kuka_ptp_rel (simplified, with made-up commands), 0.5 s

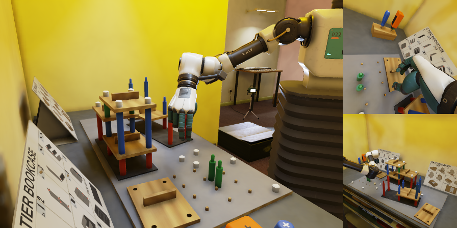R joints 4 59 104 55 -64 9, 469 -473 191, 2 0 -100, 100 6 2, 30, tips 15 24 124, 24 69 125, 6 69 125, -10 41 66, -21 39 59. Torso joints 447. Base. Camera 1094 -322 450, -91 -29 -30, -31 95 1

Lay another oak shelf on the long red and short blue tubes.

PTP_REL {A1 -0.02, A2 -0.02, A3 0.19, A4 -0.14, A5 -0.09, A6 0.16}
GRIP(30.0)
SET_base({forward 11.4, left -51.3, turn_left 13.45})
